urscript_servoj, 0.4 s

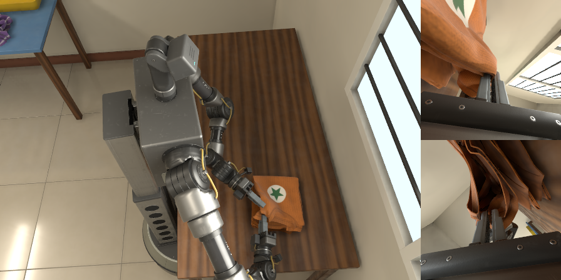R joints 31 65 -103 94 27 47 -20, 327 -272 96, 26 96 -11, -48 3 -88, 7. L joints 31 -2 -116 91 55 -30 -64, 332 -223 125, 60 -78 -18, 11 -14 98, 5. Torso joints 835. Base. Camera 95 -693 1427, 6 53 -85, 98 -18 -4
servoj([0.5324, 1.1347, -1.7961, 1.6427, 0.4656, 0.8202, -0.3489]) # right
rq_move(240) # right
servoj([0.5445, -0.0407, -2.0255, 1.5822, 0.9662, -0.5261, -1.1256]) # left
rq_move(244) # left
set_torso([0.835])
set_base([0.000, 0.000, 0.0000])

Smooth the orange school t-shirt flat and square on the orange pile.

servoj([0.5295, 1.1322, -1.7921, 1.6326, 0.4687, 0.8275, -0.3429]) # right
rq_move(244) # right
servoj([0.5423, -0.0410, -2.0260, 1.5768, 0.9688, -0.5124, -1.1194]) # left
rq_move(243) # left
set_base([0.000, 0.000, -0.0001])
